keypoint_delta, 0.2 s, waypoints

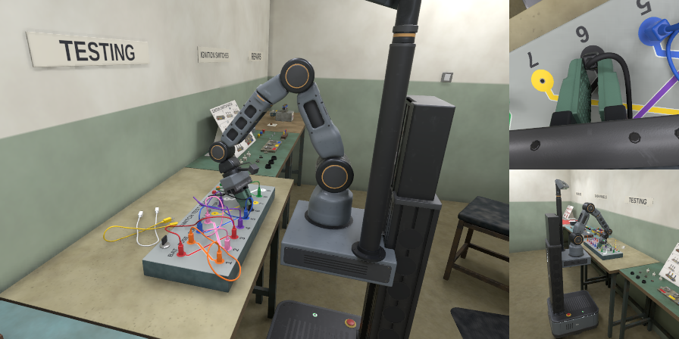R -21 456 944, 43 87 -25, -50 0 -87, 11. Base. Camera 532, 1 34 94, 100 -2 0

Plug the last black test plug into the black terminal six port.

R501508499494500490505500509 B500500500
